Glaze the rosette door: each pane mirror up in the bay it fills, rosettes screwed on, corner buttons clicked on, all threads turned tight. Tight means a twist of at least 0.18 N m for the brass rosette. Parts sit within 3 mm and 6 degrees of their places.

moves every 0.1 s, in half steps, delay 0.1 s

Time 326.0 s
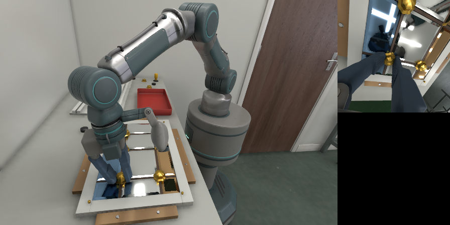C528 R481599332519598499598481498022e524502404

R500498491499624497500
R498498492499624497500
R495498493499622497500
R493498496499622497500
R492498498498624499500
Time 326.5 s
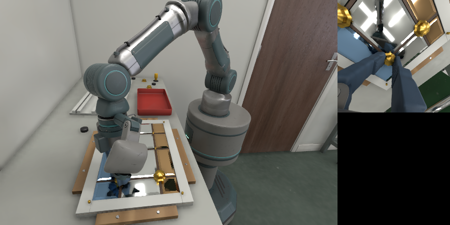C528 R479599330509598483546480414022e527495409

R491498500498624499500
R492498502498622499500
R493498505498620499500
R493498508498620499500
R494498511498618499500
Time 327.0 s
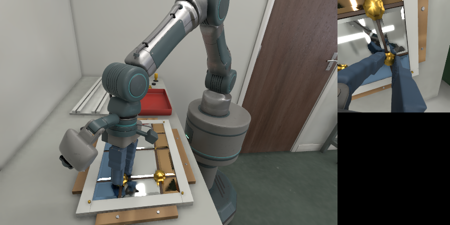C528 R476599330491598483457480412022e531492410

R496498511498618499500
R498498512498618499500
R500498513498620499500
R500498512500604500500
R501498510500580500511
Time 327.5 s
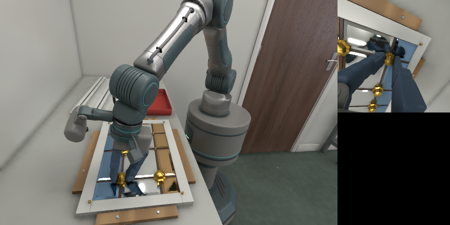C528 R474599333480598500402480497022e534494406

R503498506499548502500
R503498504
hold
hold
hold
R500496500501476498500
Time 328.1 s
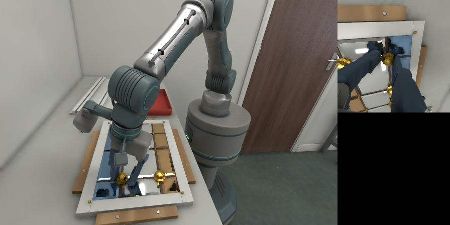C528 R474598333480598503404479518033e534495405

R497496496501450498500
R499496490500416500500
R502496488499392502500
R508494486499380502500
R511496488500380500500
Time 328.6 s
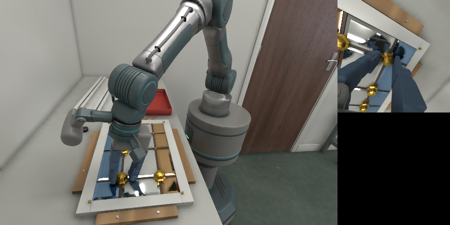C528 R474598331483598490416480449033e533492408

R514498492500382500500
R515496494498382499500
R518496496498380499500
R519496499500378500500
R520498502499376502500
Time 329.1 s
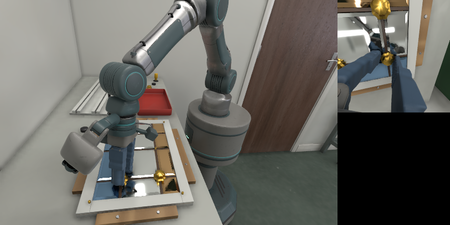C528 R477598329498598480490480402033e531492410

R519498506500376500500
R517498511500376500500
R513496514500376500500
R512496516500376500500
R508496518500376500500
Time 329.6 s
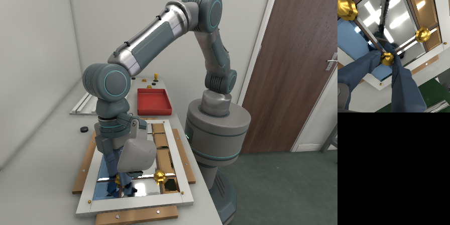C528 R481598331517598490586481453033e525498407

R507498520501376498500
R502498522503376499500
R498498520502378501500
R495498518500378500500
R491498516500376500500
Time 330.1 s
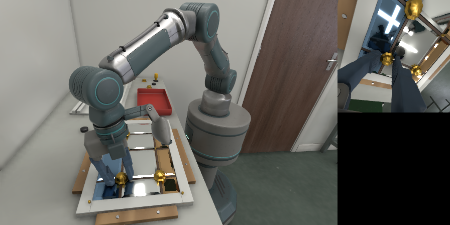C528 R481598335517598510582480553033e524504402

R489498512502378501500
R487500507501396503500
R489500503501420503467
R495500502500454500500
R500498500500482500500
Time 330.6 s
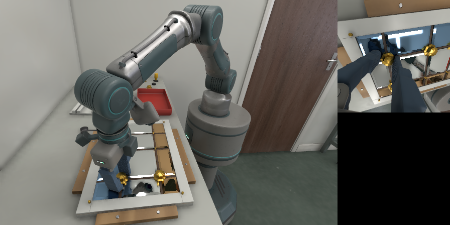C528 R479599336504598519519480596033e527505399

hold
hold
hold
hold
R503498504500518500500
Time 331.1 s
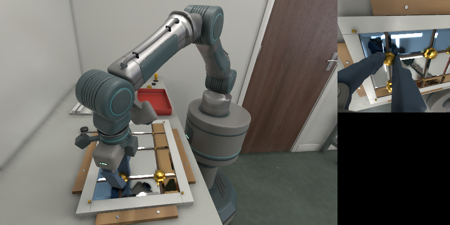C528 R479599336504598519518480596023e527505399

R505498503500544500500
R509498500500578500500
R511498497500604500500
R510498494500620500500
R508498493500626500500
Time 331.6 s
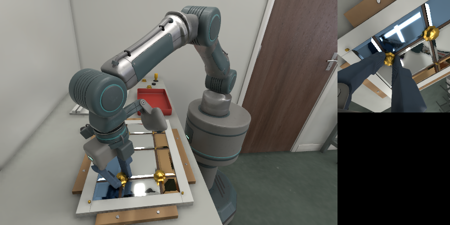C528 R480599335513598514567481571023e525506400

R507498492499626497500
R505498491499626497500
R503498490499626497500
R500498491501626498500
R498498492499624497500
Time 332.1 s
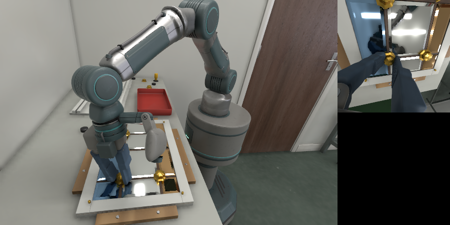C528 R481599331518598493591481465022e524500406

R495498493498624499500
R494498494498626499500
R493498496498626499500
R491498500499626497500
R490498501498624499500
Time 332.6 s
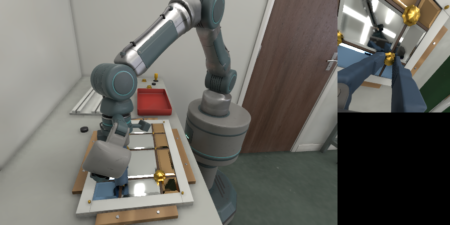C528 R478599330502598481513481403022e529493410

R491498504498624499500
R492498507498622499500
R493498508498620499500
R494498511498618499500
R496498511498620499500
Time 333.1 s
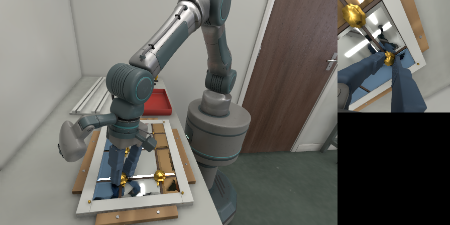C528 R475599331484598488423480439022e533492409

R498498512498622499500
R500498512497610501500
R501498510499588502511
R502498505499556502500
hold
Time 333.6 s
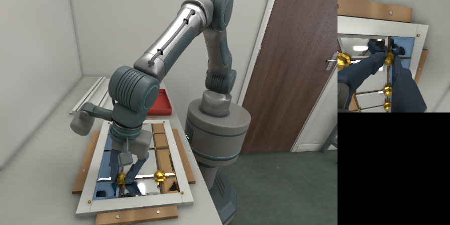C528 R474599333480598503403480515034e534495405

R504498502500506500500
hold
hold
R500496500500476500500
R497494496500450500500
R499494490500416500500
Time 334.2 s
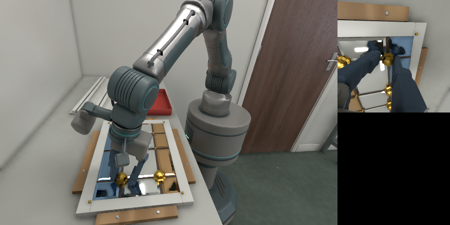C528 R474599333480598502402480508034e533495405

R503496486500392500500
R508496486499380502500
R511496488497380501500
R514496492498382499500
R515496494500382500500
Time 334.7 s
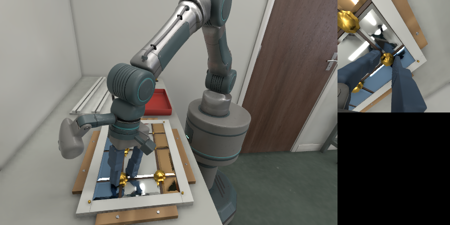C528 R475599330488598484443480420034e532492410

R516496495500380500500
R519496499500378500500
R519498503498376499500
R519498506500376500500
R517498511500376500500
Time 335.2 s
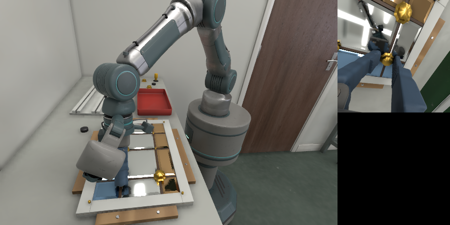C528 R479599329508598482541480411034e528495409

R516496513500376500500
R512498516500376500500
R508496518500376500500
R506498519500376500500
R503498520500376500500
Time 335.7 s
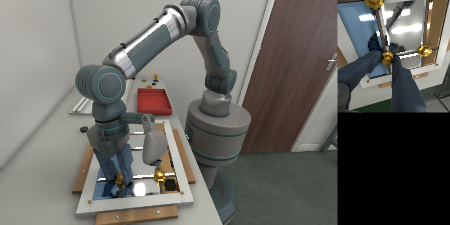C528 R482598332519598496597481483034e525500406

R498498520502378501500
R494498519502378501500
R491498516502376501500
R489498512502378501500
R489498508502396501500
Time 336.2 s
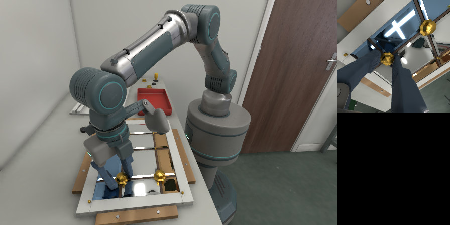C528 R480599336512598515561481577034e525505401

R489498503502420501466
R495498502500454500500
R498500499500482500500
hold
R501498503
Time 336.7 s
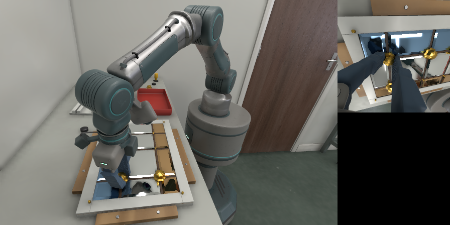C528 R479599336504598519518480596023e527505399

hold
hold
hold
R504498502500522500500
R506498501500548500500
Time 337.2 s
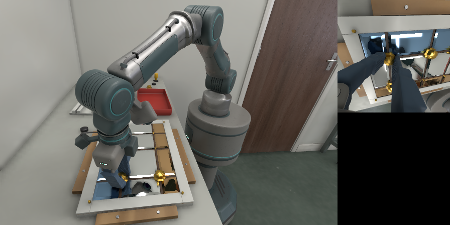C528 R479599336505598519522480596022e527505399

R508498498500578500500
R511498497500600500500
R510498494500614500500
R508498493500616500500
R507498492500616500500
